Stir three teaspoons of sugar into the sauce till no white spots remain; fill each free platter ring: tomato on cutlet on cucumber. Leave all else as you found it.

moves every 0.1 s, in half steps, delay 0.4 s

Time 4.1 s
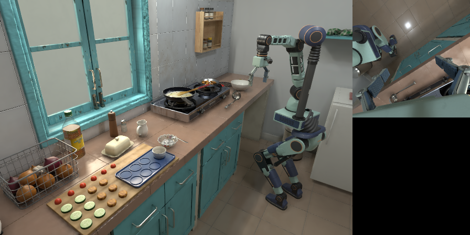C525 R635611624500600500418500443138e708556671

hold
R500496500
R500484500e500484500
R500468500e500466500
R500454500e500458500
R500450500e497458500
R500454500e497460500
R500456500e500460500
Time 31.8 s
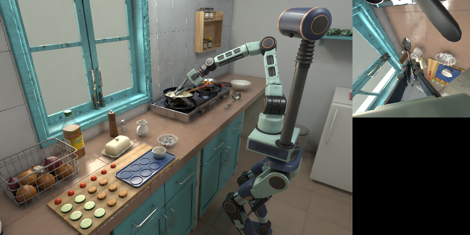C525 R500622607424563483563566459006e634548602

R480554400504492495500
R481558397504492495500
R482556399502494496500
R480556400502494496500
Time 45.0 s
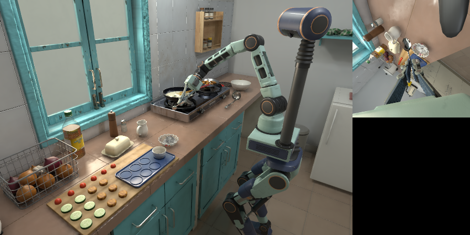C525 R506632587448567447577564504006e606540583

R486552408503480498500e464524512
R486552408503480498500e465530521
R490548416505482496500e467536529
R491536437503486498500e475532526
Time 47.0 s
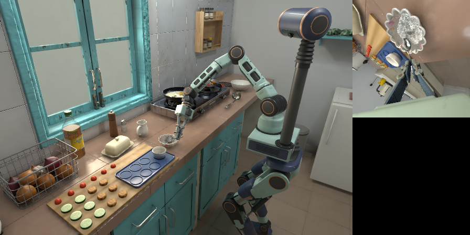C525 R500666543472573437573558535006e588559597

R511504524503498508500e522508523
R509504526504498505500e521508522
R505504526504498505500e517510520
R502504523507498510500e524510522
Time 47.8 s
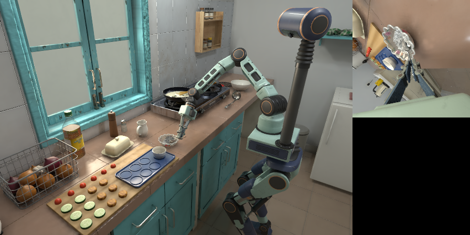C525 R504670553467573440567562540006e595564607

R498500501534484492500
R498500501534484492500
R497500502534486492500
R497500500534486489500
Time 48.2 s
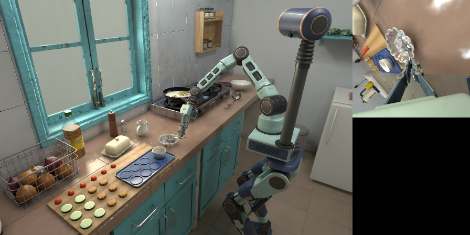C525 R505670555466580451560558555006e598563607

R497498500534486489500
R497500500534486489500
R497500500536488491500
R496500498536488491500
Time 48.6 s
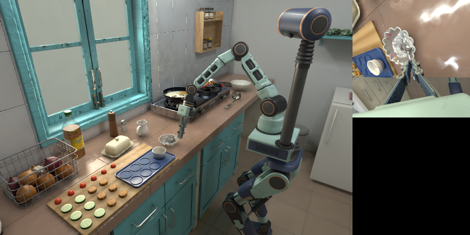C525 R504671555477592470555538574006e590553591

R498500497534488489500
R496500498532488486500
R496498498530488487500
R500498497524492499500
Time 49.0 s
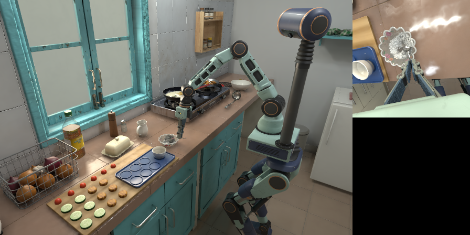C525 R504671555486599493549513586006e583549575

R505500494519496516500
R508500494514500529500
R507500492511502534500
R507500492504500529500
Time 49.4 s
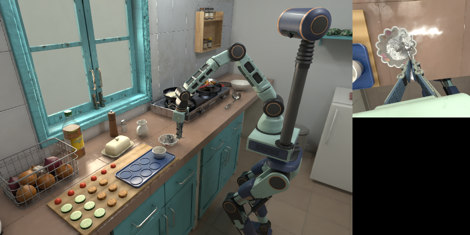C525 R503670555493599516541489590006e577550562

R504500495504500522500
R500500497502502513500
R500500497
R500500500500500500500
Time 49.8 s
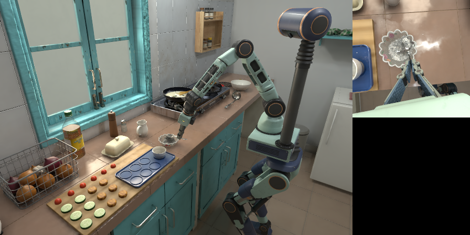C525 R504671553473593525543489589006e582544553

hold
R500500500
hold
hold
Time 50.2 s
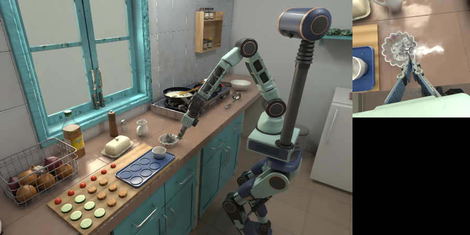C525 R505671553465590526545492589006e586542548

R501492504500502500500
R500482510500504500500
R501466522500508500500
R501450532500514500500
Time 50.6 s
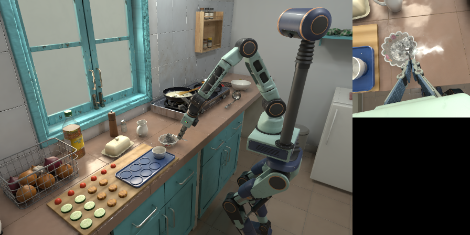C525 R505671553466590526545491589006e585542548

R501432542500518500500
R500420550500520500500
R499414556501522502500
R500418557501524502500
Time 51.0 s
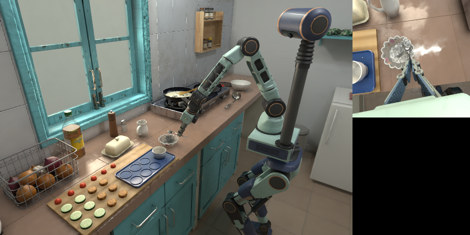C525 R505665556467590528549491587006e588540549

R500424564503524500500
R499430573502526499500
R500442580502528499500
R499454586503530500500
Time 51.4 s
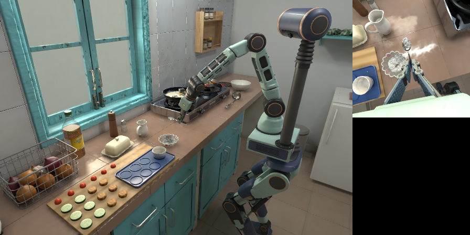C525 R505648567471590532562492578006e597536552

R498468591501530502500
R499478596501530502500
R497488600503530500500
R498496601504530502500
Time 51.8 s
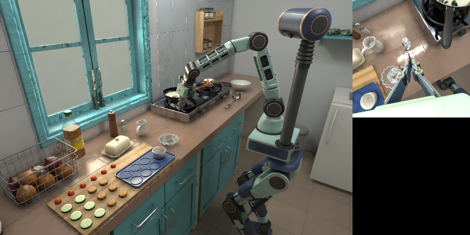C525 R504633583478590538576491564006e600535554

R498502601504530502500e462522523
R499502606503530500500
R497504604501526502500
R502506603501524502500
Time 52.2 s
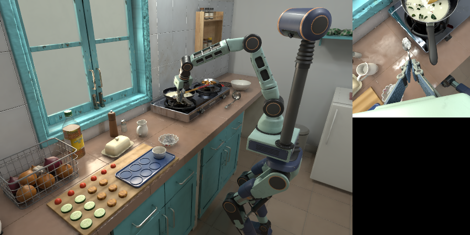C525 R504629605488590542589491545006e595538559

R504508596503518500500
R507510590503512500500
R510512580
R510510567501502502500
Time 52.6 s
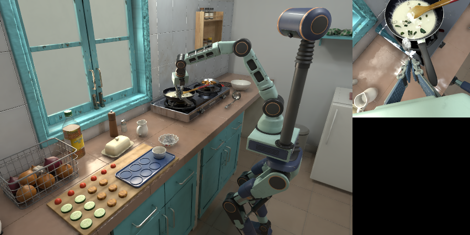C525 R503630628497589545597491524006e586544566

R507508547
R504504529
R502502513
hold
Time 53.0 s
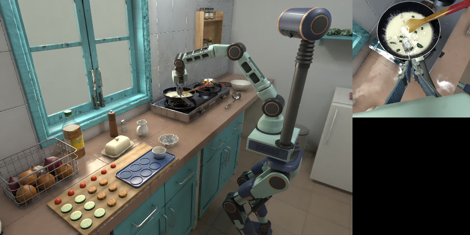C525 R505632646500589545598491517006e581550575

hold
hold
hold
hold
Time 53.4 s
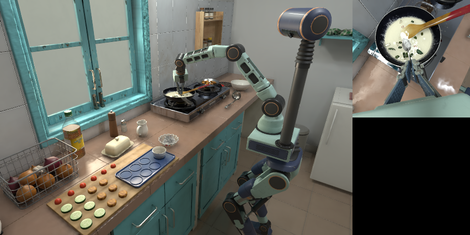C525 R506633652500589546598492516006e581553579

R500498500494502505500
R501496502486502511500
R502496506473504517500
R502496509462506523500
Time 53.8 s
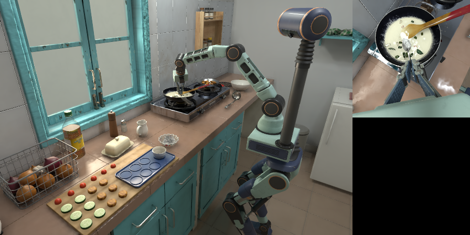C525 R506633652500589546598492516006e581552578

R501496512457506527500
R502496513457506529500
R502496513459510533500
R504496515462516536500
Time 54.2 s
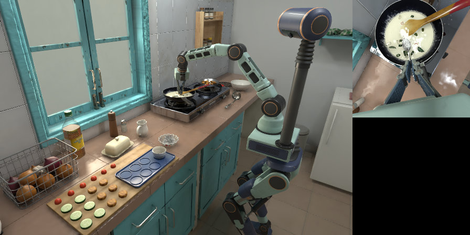C525 R506632652493594532599503514006e584552582

R502494513469522538500
R503496510474524539500
R504496509476526538500
R507498512474528539500
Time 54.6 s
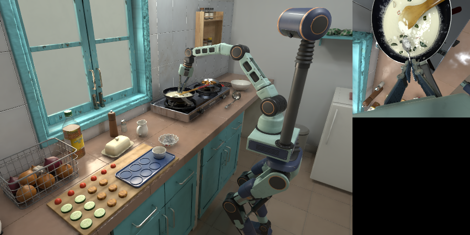C525 R506631655472596503596528503006e592556596

R507498512474526539500
R508498511474526539500
R510500510476526538500
R510500510479524535500
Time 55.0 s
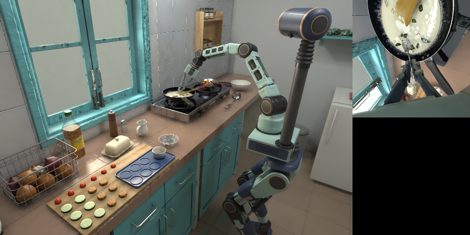C525 R507631658445583492582552477006e605554602

R508500507483518528500
R506502505488512517500
R502500503493506508500
hold
